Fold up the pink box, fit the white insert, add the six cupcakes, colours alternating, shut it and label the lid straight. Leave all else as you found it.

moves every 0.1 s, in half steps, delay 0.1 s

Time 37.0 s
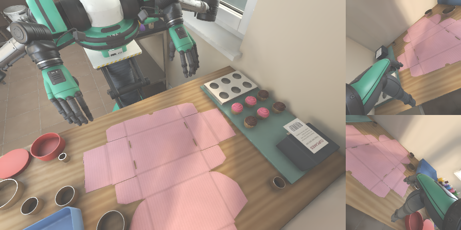C554 R425596333500600501553501415096t515488623i521606624m504606625r487607622l472604602e334585357 L503594382500600500447500585096t515512623i521394624m504394625r488393622l472396602e539576467

hold
R499492502e497490501 L499492502
R499478502e494472504 L499478502e493502495
R497460501498500499500e493452508 L499460502498500499500e486496492
R497448501e495444509 L499450504e484488492
R499444502e500444506 L499444504e484478492
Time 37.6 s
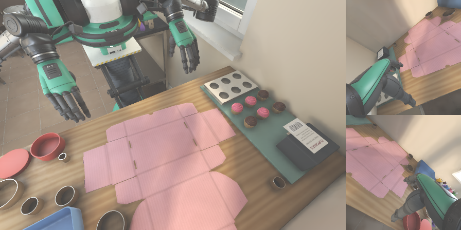C554 R425590333500600500553500415096t515488623i521606624m504606625r487607622l472604602e334579358 L503588382500600499448500585096t515512623i521394624m504394625r488393622l472396602e537576466

R501450503e500448506 L499452502e485476494
R500460500e497452507 L501460498e485474499
R501462498e497454507 L501462498e485474499
R501462498e497454507 L501462498e485476499
R500464500e497454507 L500466500e485478499
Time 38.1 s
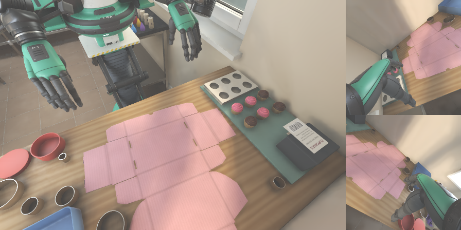C554 R425578333500600500553500415096t515488623i521606624m504606625r487607622l472604602e333566359 L502575382500600499448501585096t515512623i521394624m504394625r488393622l472396602e534569465

R500476500e495458509 L500478500502500501500e485486501
R503490499502500501500e495474507 Le486502497
R501500498 L503500499
R500504500
hold
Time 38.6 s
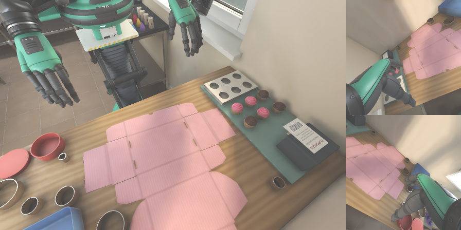C554 R425574333500600501553501415096t515488623i521606624m504606625r487607622l472604602e333557361 L503572382499600500448500585096t515512623i521394624m504394625r488393622l472396602e530567465

hold
B500499500
B501492499
R500498500 B502479497
B504465496
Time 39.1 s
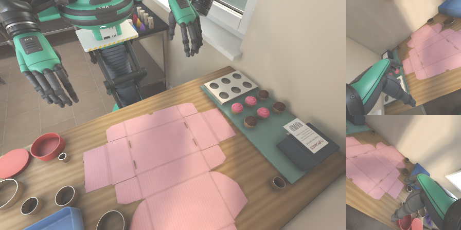C554 R424574332499600501553501415096t515488623i521606624m504606625r487607622l472604602e332558360 L502572381499600500448500585096t515512623i521394624m504394625r488393622l472396602e529567464

B505454495
B506450494
B505451493
B504459494
B503471496
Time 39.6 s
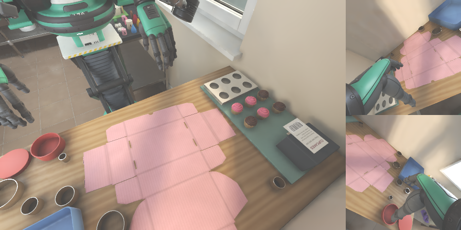C554 R400575316500600501551501414096t515488623i521606624m504606625r487607622l472604602e312558348 L479572363500600500450500586096t515512623i521394624m504394625r488393622l472396602e512567448

B502487499
hold
hold
hold
hold
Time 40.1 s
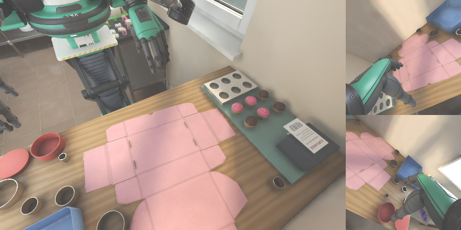C554 R398574314500600501551501414096t515488623i521606624m504606625r487607622l472604602e305558344 L477572361499600500450500586096t515512623i521394624m504394625r488393622l472396602e506567442

hold
hold
hold
hold
hold
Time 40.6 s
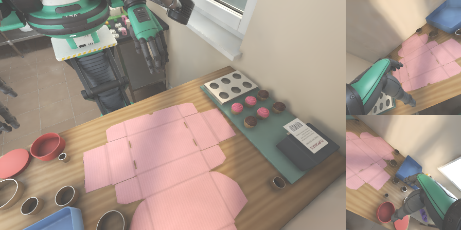C554 R397574313500600501550501414096t515488623i521606624m504606625r487607622l472604602e305558344 L476572360500600500450500587096t515512623i521394624m504394625r488393622l472396602e506567442

hold
E504505
E517525
E535550
E546566
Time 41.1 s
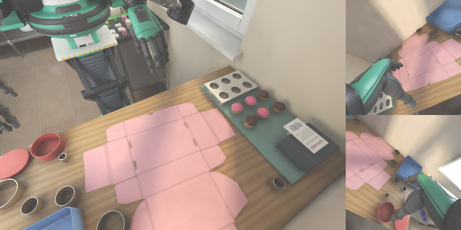C554 R397574313500600501550501414096t515488623i521606624m504606625r487607622l472604602e305558344 L476572360500600500450500587096t515512623i521394624m504394625r488393622l472396602e506567442

E542560
hold
hold
hold
hold
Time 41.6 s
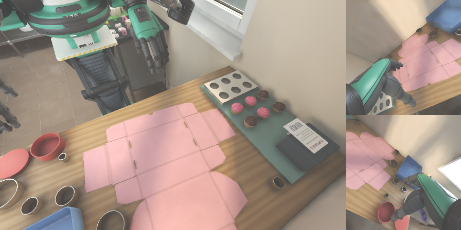C554 R397574313500600501550501414096t515488623i521606624m504606625r487607622l472604602e305558344 L476572360500600500450500587096t515512623i521394624m504394625r488393622l472396602e506567442

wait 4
R505502503504500498500
R514506511509498493500
R526510520516498489500
R537514529523498481500e505506499
R546514536530498476500e505506499
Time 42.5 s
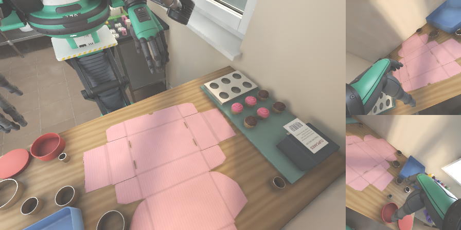C554 R400575316504600507551504414096t515488623i521606624m504606625r487607622l472604602e306559344 L476572360500600500450500587096t515512623i521394624m504394625r488393622l472396602e506567442

R555512544541498471500e508508498
R563508554550500467500e511512497
R569500560557504462500e511516497
R575488563566508460500e511516497
R576474564577512457500e514522499
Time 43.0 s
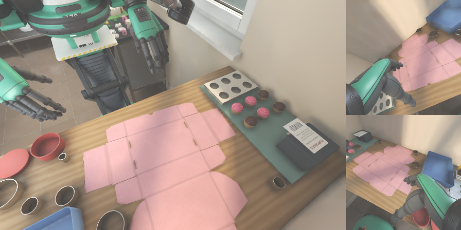C554 R416577329530585543555522419096t515488623i521606624m504606625r487607622l472604602e309561343 L476572360500600500450500587096t515512623i521394624m504394625r488393622l472396602e506567442

R576456556586516456500e514522499
R573440541596520455500e517526499
R571428521604526457500e519528500
R566420495614532460500e520530502
R557422462622536463500e521530503
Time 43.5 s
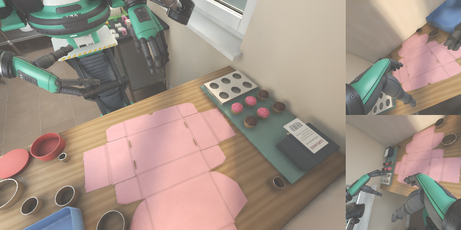C554 R437562343562514577559556442096t515488623i521606624m504606625r487607622l472604602e314567342 L476572360500600500450500587096t515512623i521394624m504394625r488393622l472396602e506567442

R548434431630538465500e521532503
R540454401637540469500e523534504
R531478377642540472500e526534506
R523502370645540474500e531534507
R521516382643538475500
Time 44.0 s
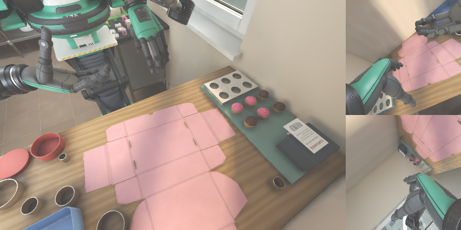C554 R449544320570430513570571503096t515488623i521606624m504606625r487607622l472604602e320576343 L476572360500600500450500587096t515512623i521394624m504394625r488393622l472396602e506567442

R520518412636532474500
R523508446625526474500
R523500481615520475500e553520501
R523498509607516477500e555520502
R521510524603512479500e553516501
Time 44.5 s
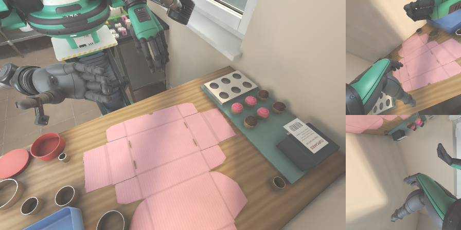C554 R454548296547459422588521542096t515488623i521606624m504606625r487607622l472604602e331582343 L476572360500600500450500587096t515512623i521394624m504394625r488393622l472396602e506567442

R514528527602512484500
R502552520606514490500e537506501
R489576507611518496500e523500500
R475590499610524498500e512498500
R466594499605528499500e504500500
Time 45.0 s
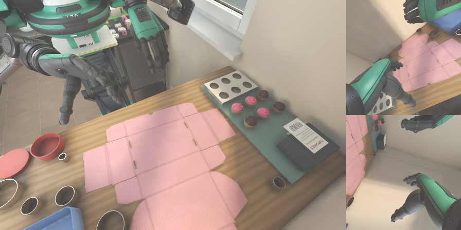C554 R456562301534539415593473525096t515488623i521606624m504606625r487607622l472604602e342585344 L476572360500600500450500587096t515512623i521394624m504394625r488393622l472396602e506567442

R462586498594530502500e500498500
R461572503584530503500e499498497
R465556507572528503500e498496496
R471544510560526505500e499498497
R476530509546522504500e498496499
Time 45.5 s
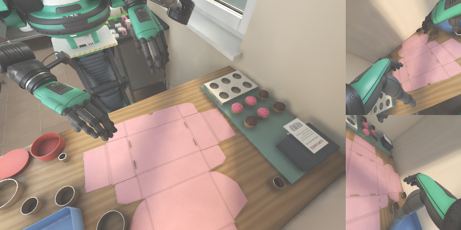C554 R446585304518592466593473476096t515488623i521606624m504606625r487607622l472604602e342585344 L476572360500600500450500587096t515512623i521394624m504394625r488393622l472396602e506567442

R481524509537516504500e498498499
R486516508526510504500e498498499
R491508507515506502500
R496502502
hold
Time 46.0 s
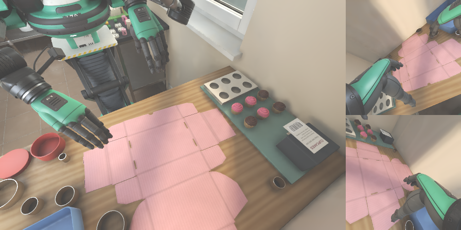C554 R442591307513599493589486457096t515488623i521606624m504606625r487607622l472604602e342584343 L476572360500600500450500587096t515512623i521394624m504394625r488393622l472396602e506567442

hold
hold
B505500500
B513501500
B522501499
B529502499
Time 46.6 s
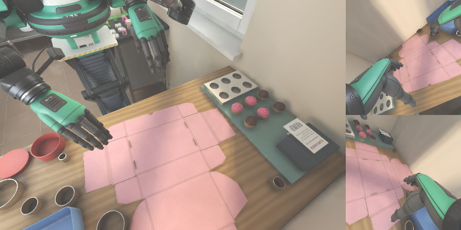C554 R443591305513599493589485457096t515488623i521606624m504606625r487607622l472604602e343584342 L477571358500600500450500587096t515512623i521394624m504394625r488393622l472396602e507567440

B531502499
B528502499
B521501499
B511500500
hold
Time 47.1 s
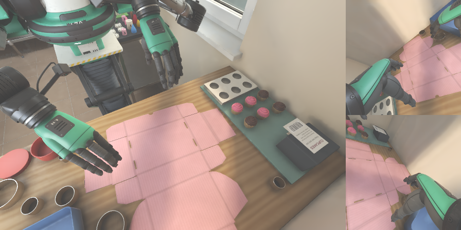C554 R451592292512599494589486456096t515488623i521606624m504606625r487607622l472604602e350584330 L486572345499600500450499587096t515512623i521394624m504394625r488393622l472396602e515567428

hold
hold
hold
hold
hold
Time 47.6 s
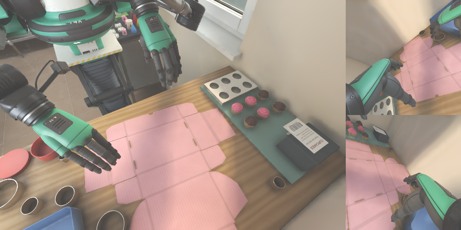C554 R450591293513599494589486456096t515488623i521606624m504606625r487607622l472604602e350584329 L485572346500600500450500587096t515512623i521394624m504394625r488393622l472396602e515567428

hold
hold
R499510497500496500500t500503501i500497501m500497500r500497500l500498501 L520516489498504499500t500497501i500503501m500503500r500503500l500502501
R502522489500490500500t500508501i500492501m500491500r500491500l500494503 L545536475497506498500t500492501i500508501m500509500r500509500l500506503
R504530486500488500500t500512501i500489501m500488500r500488500l500492504 L556546468497508498500t500488501i500511501m500512500r500512500l500508504
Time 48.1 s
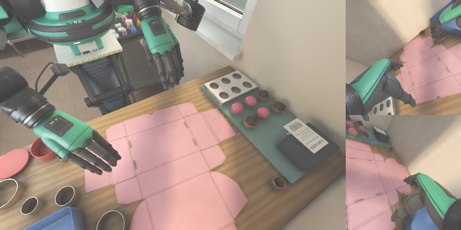C554 R450593292513599494590486458096t515490624i521604625m504604625r488604622l472603603e350584329 L488574344500600499452501588096t515510624i521396625m504396625r488395622l472397603e515567429

R505528487501488498500t500512500i500488500m500488500r500488500 L556546468497508498500t500488500i500512500m500512500r500512500
R502528489501488498500t500511500i500489500m500488500r500488500l501495502 L553544469494508499500t500489500i500511500m500512500r500512500l500505502
R502528489498486499500t500512500i500489500m500488500r500488500l501493503 L554544471494508499500t500488500i500511500m500512500r500512500l500507503
R502526489498486499500t500513500i500489500m500488500r500488500l500488503 L554544471495508497500t500487500i500511500m500512500r500512500l500512503
R503526488500488500500t500512500i500489500m500488500r500488500l500485502 L552546470495508497500t500498500i500499500m499500500r500505500
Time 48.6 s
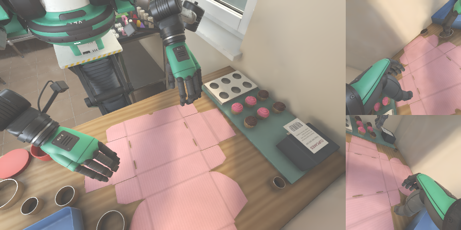C554 R451600289514599495594485469060t515509624i521584626m504584625r488584622l473592608e350586330 L502586335501600496458504591060t515491624i521416626m504416625r488416622l472408608e516571435

R503528488500488500500t500502500i500499500m500499500r500495500l500490500 L553546469495508497500t500489499i500505499m500502499r500504500l501509500
R503528488500488500500t501515498i500492499m500496499r500496500l500493499 L553546469494508499500t499500500i500503500m500503500l500500499
R503528488501488498500t500502500i500496500m500496500l500500499 L552544470494508499500t500497500i500505500r500503500l500503500
R502526489499488497500t500502500i500496500r500498500l500498500 L552544470495508497500i500503500m500504500l500503500
R502526489498488499500t500510498i500493499m500496499 L552544470495506497500t501485498i500507499
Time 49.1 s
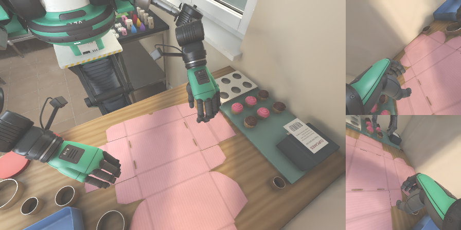C554 R452608286516599497597484480037t516522624i521573625m504574625r488575622l472578609e351586331 L516598327502600492465508593048t515484624i521422625m504421625r488422622l472419609e514574436

R503526488500488500500t500499500i500499500m500499500 L552544470494506499500t500499500i500501500m500502500l500501500
R503528488500488500500i500502500 L552544470496508500500
R502528489501488498500m500501501 L553544469497508498500
R501526491501488498500 L553542469495508497500
R502526489498488499500 L550542469495508497500
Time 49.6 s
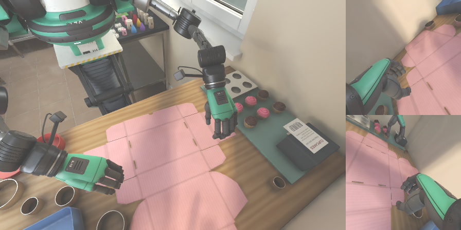C554 R453615283517599499598483490038t515521624i521573625m504573625r488574622l473576609e354587331 L530610319503599488472512595044t515482624i521424625m504424625r488423622l473421609e512577432

R502526489498488499500 L547544472494508499500
R502526489500488500500 L542546476494508499500
R502526489500488500500 L538544478495506497500
R503526490500490500500 L533542480497506498500
R501532494500494500500 L519542488
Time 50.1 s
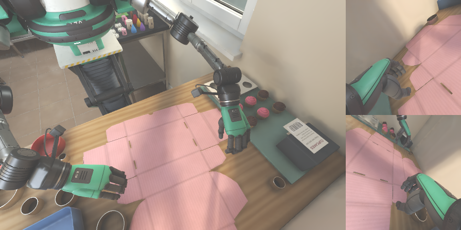C554 R453622280517599500599483501038t515520624i521574625m504573626r488574622l473576609e358587331 L542622311503599484479517596044t515483624i521423625m504424625r488423622l473421609e509578423

R498538499 L505542496498502499500
R499538502 L499538502
R499530502 L499530502
R500516500 L500518500
R500506500 L500506500
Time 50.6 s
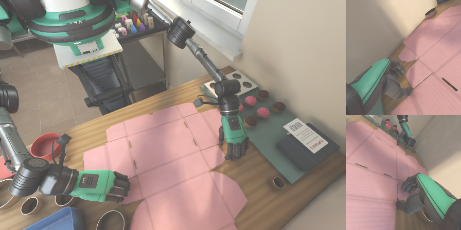C554 R453630279517598500598483503038t515520624i521574625m504573626r488574622l473576609e361588333 L544631310503598483480518596044t515483624i521423625m504424625r488423622l473421609e506580419

hold
hold
R501504505500496500500t500499501 L493504517500496500500e512504530
R503504511500492500500 L483504537500492500500
R502504517501490498500t500499501 L479502552500490500500
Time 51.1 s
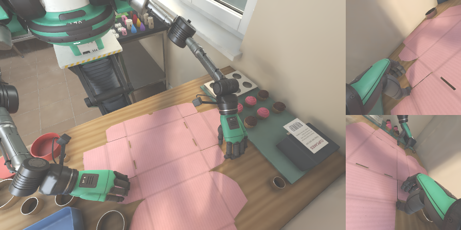C554 R454630280517599500598483504038t515520624i521574625m504573626r488574622l473576609e361588333 L543631312504598483479518596042t515481624i521423625m504424625r488423622l473421609e506581421

R501504522501488498500 L477502559500488500500
R500506523500488500500 L478502561500488500500t501504501
R500506523502488501500t503500500 L480502558500488500500
R500506521502490501500t504500500 L484502551502490501500t501504500
R500506516503492499500 L486502540502492501500t500504500
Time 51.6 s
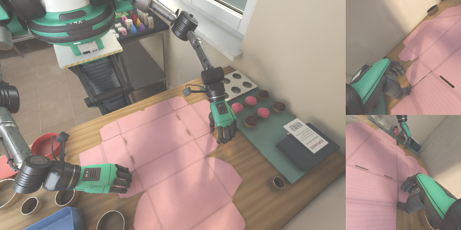C554 R454630285517599502597483514038t512520625i521574625m504573626r488574622l473576609e361589333 L537631327506598483469518593042t515481625i521423625m504424625r488423622l473421609e510583440

R500506512t505500500 L490502524
R500506507500498500500 Lt500504500
L499502502
Rt504499500
Rt504499500 Lt501503501 B499500500
B490500500
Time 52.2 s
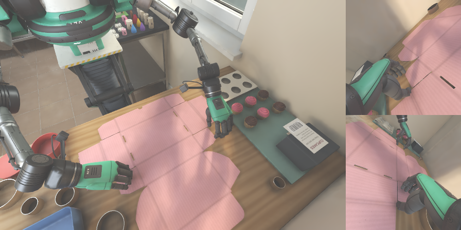C554 R454630286517598502597483517038t514520624i521574625m504573626r488574622l473576609e361589333 L536631331506598484467517593044t515483624i521423625m504424625r488423622l473421609e511582445

Rt505499500 L499502502500498500500 B475501500
Rt505499501 B462501500
R493502517t506498501 Lt501507501 B460501500
Rt506497501 Lt502507500 B468500500
Rt503498501 Lt501505500 B485500500
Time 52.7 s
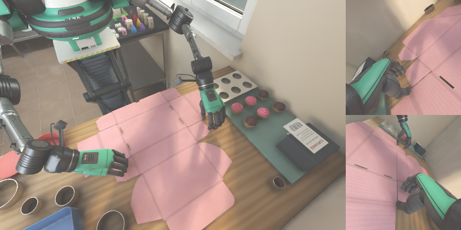C554 R447630298517599502597483518038t517521624i521574625m504573626r488574622l473576609e354589344 L529631343506599484466517592044t515483625i521423625m504424625r488423622l473421609e505583457

Rt498500500 Lt500500499
Rt496501500 Lt499497500
hold
Rt494500500 Lt500495500
Rt494499500
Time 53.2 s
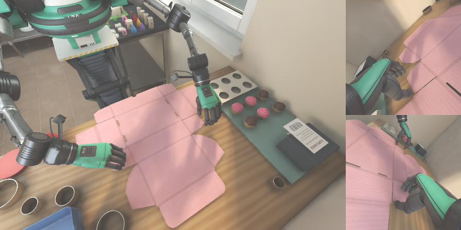C554 R446630300517599503597483517038t519521624i521574625m504573626r488574622l473576609e352589347 L528631345506599484466517592048t515486625i521423625m504424625r488423622l473421609e503582460

Rt495498500 Lt499497500
hold
hold
hold
R500500500t498497500 L500500500
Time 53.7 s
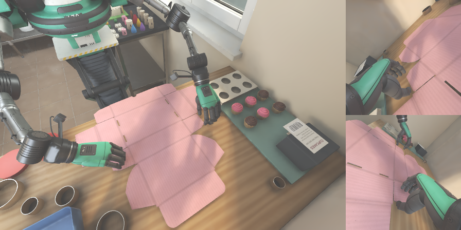C554 R446630301517598503597483517037t514522624i521574625m504573626r488574622l473576609e352589348 L527631346506598484466517592043t515482625i521423625m504424625r488423622l473421609e503583460

B495500500
L501500498 B489500500
Lt500501500 B488500501
Rt502497501
Rt502498501
Rt502500500 Lt500502500
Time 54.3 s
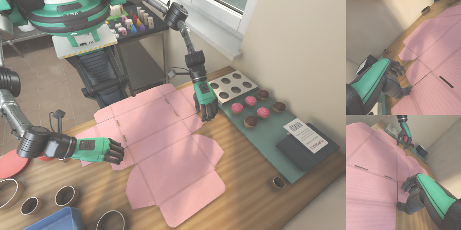C554 R443630305517598502597483518040t513519624i521574625m504573626r488574622l473576609e350589351 L525631350506598483466518592042t515481624i521423625m504424625r488423622l473421609e501583464

Rt502502500
hold
hold
Rt499502500 Lt501500500
hold
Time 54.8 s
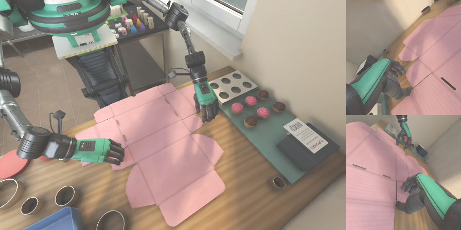C554 R444630304517599503597483517039t515520625i521574625m504573626r488574622l473576609e351589351 L526631349506598484466517592044t515483624i521423625m504424625r488423622l473421609e501583463

hold
R499480502 L498486499
R497464510499502497500 L495474497501502503500
R492464542499510490500 L486468489501504505500
R485480581498516483500t500499500 L472474484502504508500
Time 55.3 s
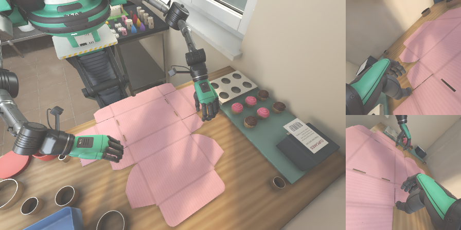C554 R444626306518598502597482516038t515521625i521574625m504573626r488574622l473576609e349589350 L525628349505599484466517593044t515483624i521423625m504424625r488423622l473421609e501582463

R478488608500520477500 L453482473504508514500
R477490619501522475500 L441490466505512519500
R477492621501524475500 L437494458506514522500
R478494624500524472500 L435496457506514522500
R479492622500522472500 L435496457506514522500
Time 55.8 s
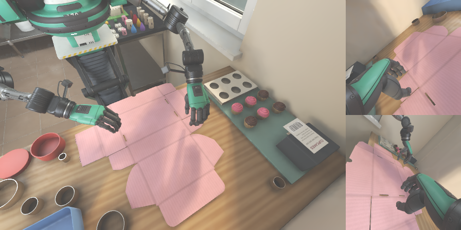C554 R439623334537593495593463498038t514520625i521574625m504573626r488574622l473576609e325601365 L511624340489599489473508596044t515483624i521423625m504424625r488423622l473421609e500582455

R479490622499522474500 L436494460506512522500
R479488622501522475500e455538643 L436494460504512521500
R478490617501522475500 L437494461504512521500
R478496596500520481500 L444498465505512519500
R481504572499518486500 L453502470504510516500
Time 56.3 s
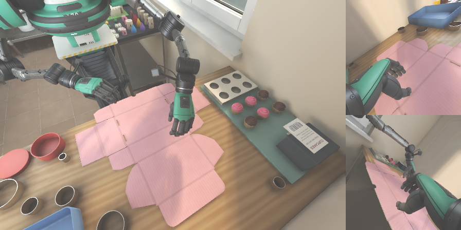C554 R434621365556582486580443481038t515520625i521574625m504573626r488574622l473576609e310609398 L494623330469595496484499599044t515483624i521423625m504424625r488423622l473421609e496584441

R490520541500512493500 L462506473503510515500
R502536517499504497500 L470510480504508514500
R512554500 L482520487
R514562492 L494530494
R511544493 L500534500500500500500
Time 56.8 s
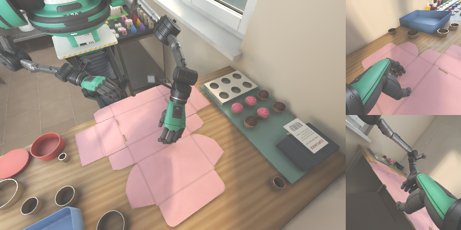C554 R434629372559579481575439476038t515520625i521574625m504573626r488574622l473576609e308609416 L485626325459591501491495599044t515483624i521423625m504424625r488423622l473421609e491584432

R504516498 L501530503
L499518502
hold
Lr499499501
L501514503
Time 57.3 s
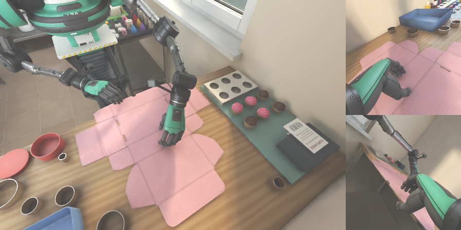C554 R434633371558579481575439476038t515520625i521574625m504573626r488574622l473576609e309610414 L485629325460592500491496600044t515483624i521423625m504424625r488424621l473421609e489586432

hold
R502500497 Lr498498502
R505500487 L500518504
R511500477 L500522504
R512498475 Lr498497502
R508492482
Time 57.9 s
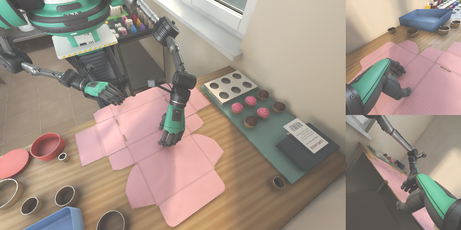C554 R435633369559579481575439476039t515520625i521574625m504573626r488574622l473576609e310610412 L485629325460592499491497600044t515483624i521423625m504424625r488425621l473421609e489586432

R504476489t500501500 Lr498496502
R502458492 Lr498495502
R507438488501500503500 Lr497495502
R512422479501500505500 Lr497494502
R518412469501502505500t499502499
